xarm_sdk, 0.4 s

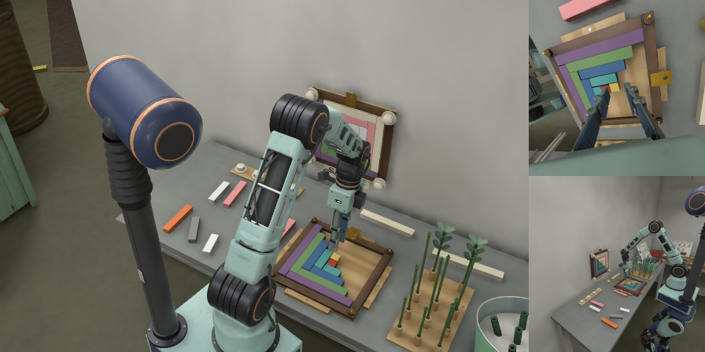R 449 65 79, -18 -3 -98, 96 19 -18, 35. Base. Camera -426 -528 1205, 54 53 -65, 68 -73 -3
arm.set_servo_cartesian([448.9, 64.6, 78.6, -169.7, -0.3, 101.3])
arm.set_gripper_position(213)
base.move(0.0, 0.0, 0.0)

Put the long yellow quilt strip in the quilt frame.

arm.set_servo_cartesian([544.4, 124.3, 85.4, -177.0, 1.2, 116.4])
base.move(-0.2, -0.1, 0.0)
